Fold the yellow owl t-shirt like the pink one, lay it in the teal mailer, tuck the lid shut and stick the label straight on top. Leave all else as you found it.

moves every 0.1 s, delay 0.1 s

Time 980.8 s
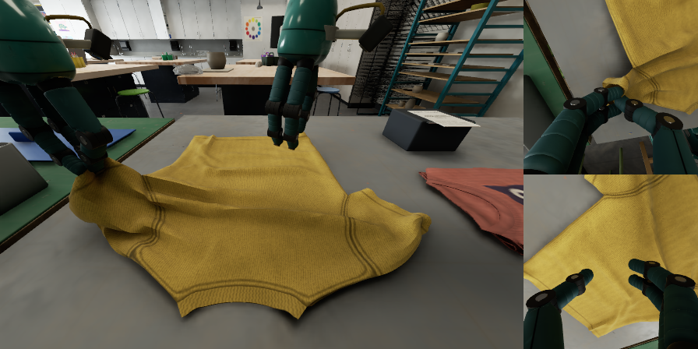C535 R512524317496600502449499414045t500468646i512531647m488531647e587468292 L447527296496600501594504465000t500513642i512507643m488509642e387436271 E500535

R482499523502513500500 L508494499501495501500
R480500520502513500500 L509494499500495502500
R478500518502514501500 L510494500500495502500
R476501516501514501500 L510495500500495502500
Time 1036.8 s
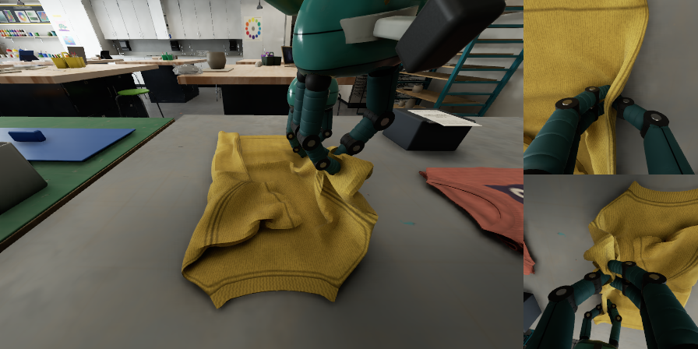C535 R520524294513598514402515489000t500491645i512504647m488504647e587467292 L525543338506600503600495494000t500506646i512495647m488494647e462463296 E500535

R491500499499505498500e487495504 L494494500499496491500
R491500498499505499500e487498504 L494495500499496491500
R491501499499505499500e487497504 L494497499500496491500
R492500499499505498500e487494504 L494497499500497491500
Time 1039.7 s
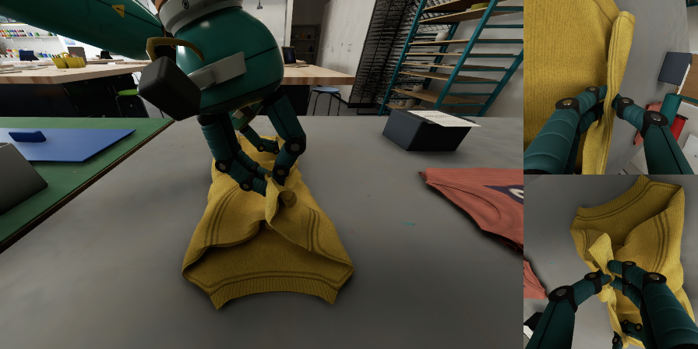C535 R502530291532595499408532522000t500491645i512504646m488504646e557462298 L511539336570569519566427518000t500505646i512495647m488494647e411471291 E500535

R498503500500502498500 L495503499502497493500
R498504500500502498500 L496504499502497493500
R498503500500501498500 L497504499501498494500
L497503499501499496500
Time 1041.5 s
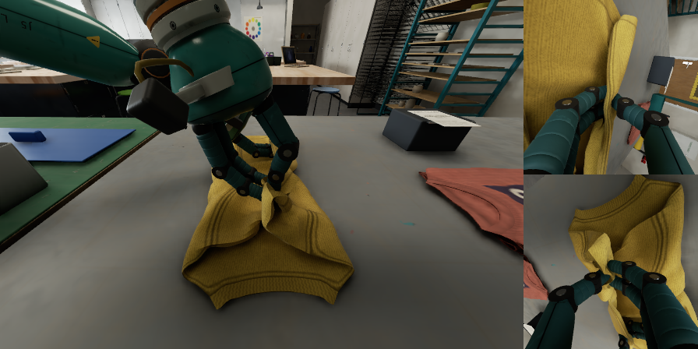C535 R501531291536593498409535524000t500491645i512504646m488504646e554463297 L508539336577559524556419518000t500505645i512495647m488494647e403477287 E500535

L485497497501498501500t500521502i500480501m500481501
L485497497t500511501i500489501m500490501
L485498497501499500500i500496500
L484498497500499501500t500499500
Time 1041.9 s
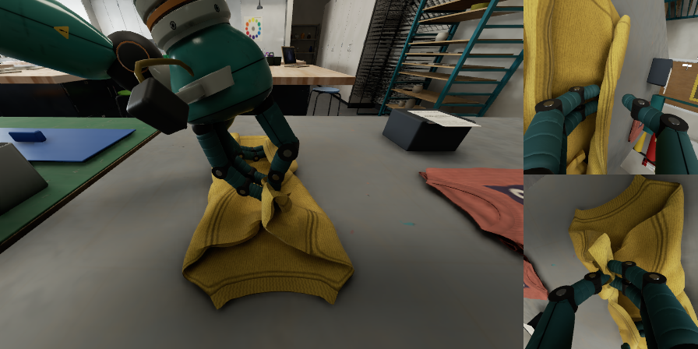C535 R501531291536593498409535524000t500491645i512504646m488504646e554463297 L502538335576559526556419518031t500525645i512476647m488477646e398474285 E500535

L485495498500499504500t500499500i500501500m500501500
L486493499500499506500
R500500500 L488492502500500507500
L488491503500500508500
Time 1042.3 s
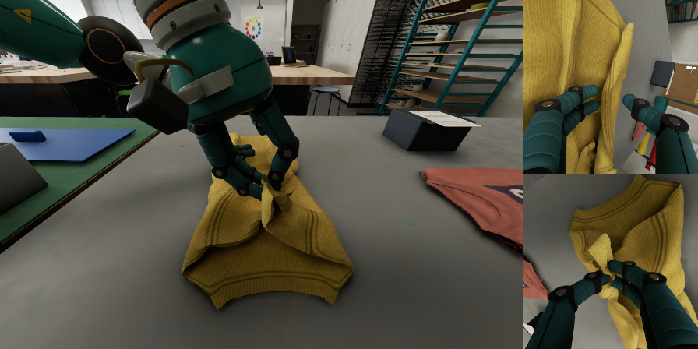C535 R501531291536593498409535524000t500491645i512504646m488504646e554463297 L495536334573562528560422519030t500524645i512477647m488477647e394469283 E500535

L488490504500499508500e500480501
L489490505500499507500e500482501
L490491505499500507500
L489490505499500507500
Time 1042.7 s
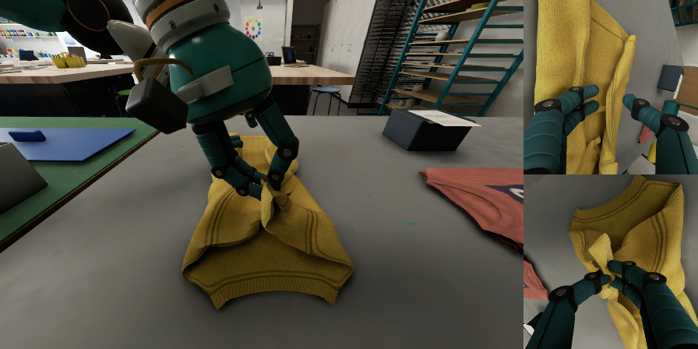C535 R501531291536593498409535524000t500491645i512504646m488504646e554463298 L490532336565570528568429519030t500524645i512477647m488477647e394461283 E500535

L489490506500500507500
L489491505500500507500
L488491505500500507500
L488492505500500507500
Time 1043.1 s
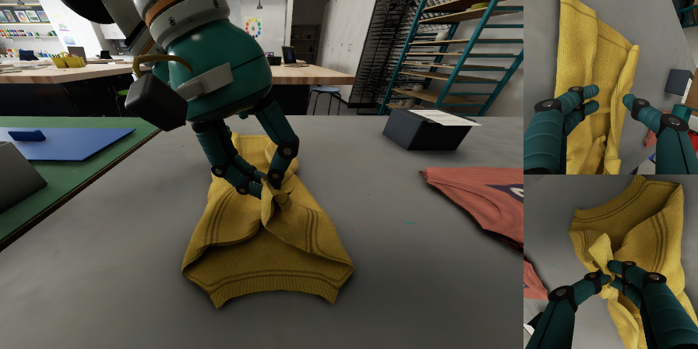C535 R501531291536593498409535524000t500491645i512504646m488504646e554463298 L485527338558577528575437520030t500524645i512477647m488477647e394456283 E500535

L487493506500501508500
L487493506500502508500
L487493506501502507500
L488493505501502507500
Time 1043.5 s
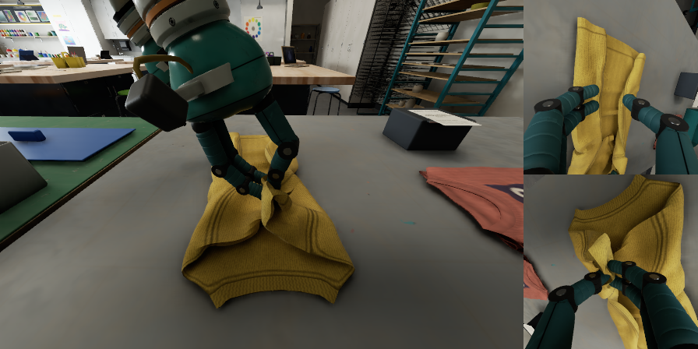C535 R501531291536593498409535524000t500491645i512504646m488504646e554463298 L478524340548583527583446518030t500524645i512477647m488477647e394451282 E500535

L488493505500501508500
L488494506500501507500
L490496505500501506500
L492497503500501504500
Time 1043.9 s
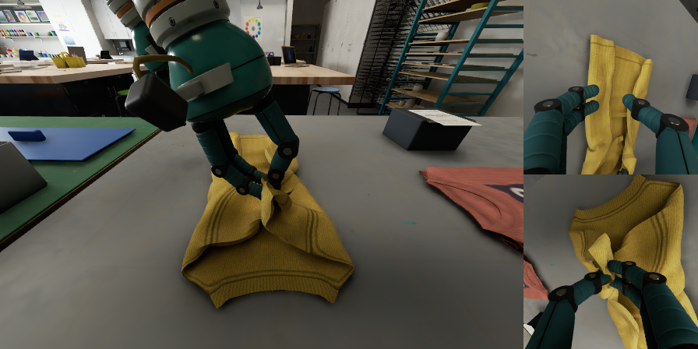C535 R501531291536593498409535524000t500491645i512504646m488504646e554463298 L474521343541587527587454516030t500524645i512477647m488477647e394449282 E500535

hold
L499499501500500501500
hold
hold
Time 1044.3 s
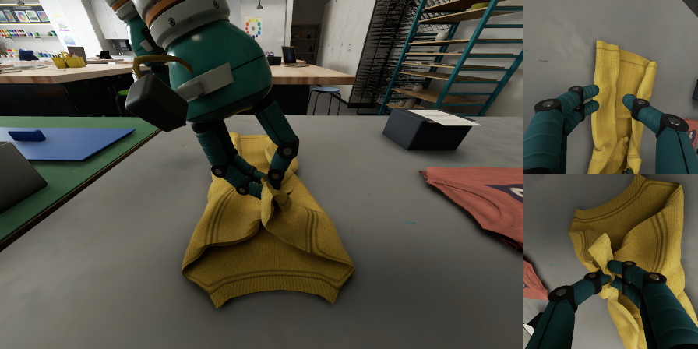C535 R501531291536593498409535524000t500491645i512504646m488504646e554463298 L472521343538589527589458515030t500524645i512477647m488477647e395448282 E500535

R499501500498501498500e493495499
R498501500497502495500e487492498
R496502500497502493500e481492498
R496503500496502491500e477498497
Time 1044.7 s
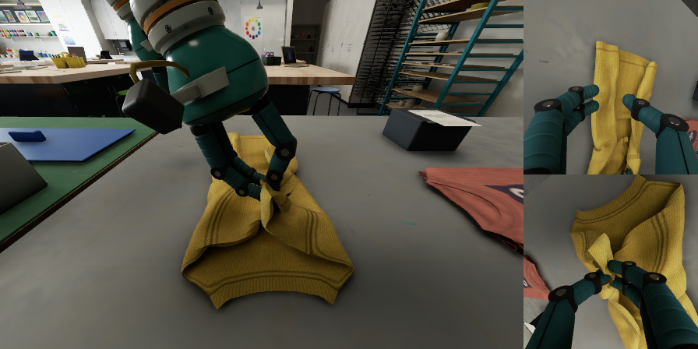C535 R501532291540591495412540524000t500491645i512504646m488504646e549461297 L472521343537589527589458515030t500524645i512477647m488477647e395448282 E500535

R496503500495502490500e475498496
R496503500495503490500e473495494
R496505500495503490500e473496493
R495504500495502490500e472497492
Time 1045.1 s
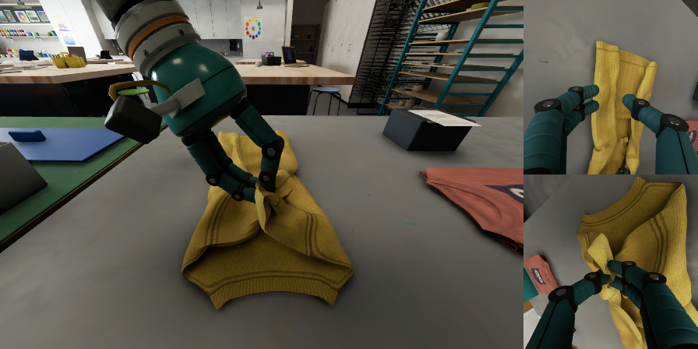C535 R499533291552585487419553524000t500491645i512504646m488504646e540460295 L472521343537589527589458515030t500524645i512477647m488477647e395448282 E500535

R495504500496501490500e471500490
R495505500496501490500e471502489
R496505501497501490500e470504487
R496506500497501489500e471508486
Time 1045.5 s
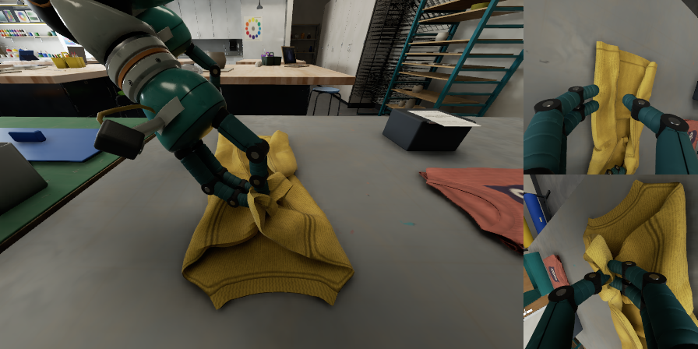C535 R497535291565573480430568521000t500491645i512504646m488504646e525461290 L472521343537589527589458515030t500524645i512477647m488477647e395448282 E500535

R496504501498501491500e476507487
R497504500499500494500e484508491
Re492503495
hold
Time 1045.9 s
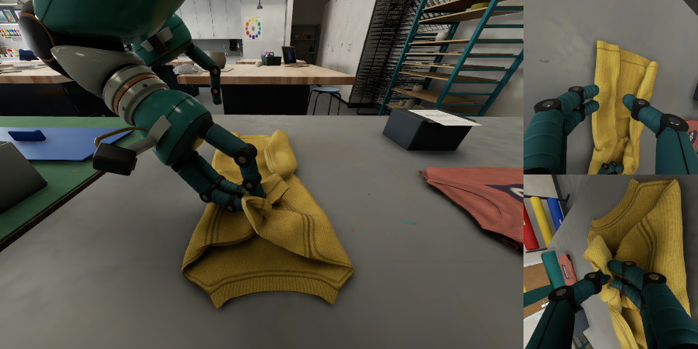C535 R496536291572565477438576520000t500491645i512504646m488504646e518463286 L472521343537589527589458515030t500524645i512477647m488477647e395448282 E500535

R500501500500500500500
hold
R500500500
hold
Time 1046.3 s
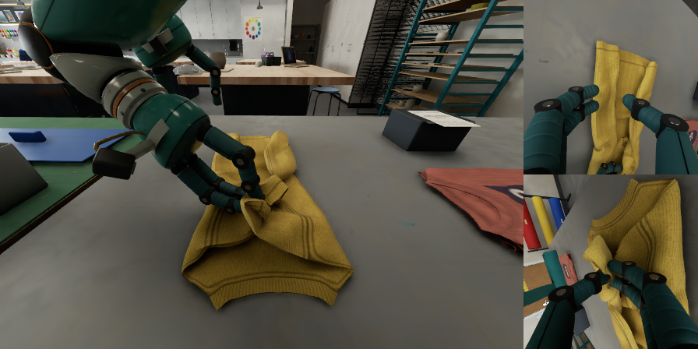C535 R496537291573565477439576520000t500491645i512504646m488504646e517464285 L472521343537589527589458515030t500524645i512477647m488477647e395448282 E500535

hold
R497499500t500528483
R493498499t500519489i500488493m500489493e491497495
R489497498t500500497i500506498m500506498e486496491
R486497499t500487500i500518500m500518500e485500490
